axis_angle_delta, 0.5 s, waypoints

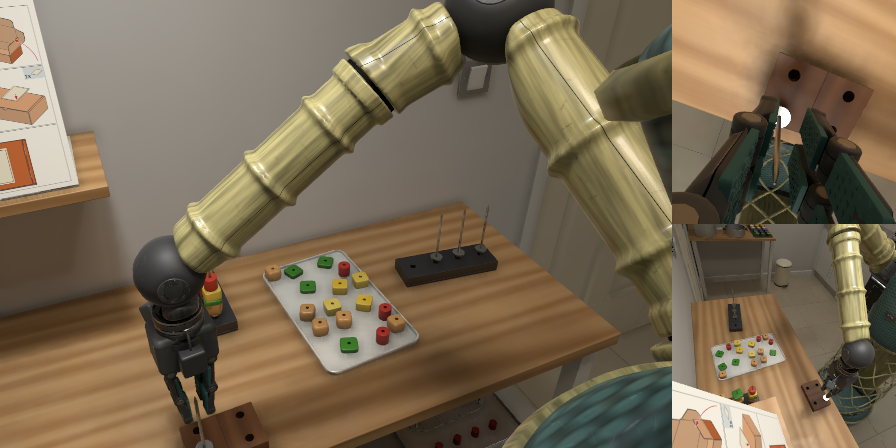R 620 146 137, 0 0 -100, 0 -100 0, 20. Base. Camera 30 260 814, 72 -42 -55, -50 -86 1

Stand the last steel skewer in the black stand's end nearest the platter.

position: 0.0 0.0 1.4; rotation: -0.82 -0.57 0.07 0.1; gripper: 0.0
base: 0.0 0.0 0.0
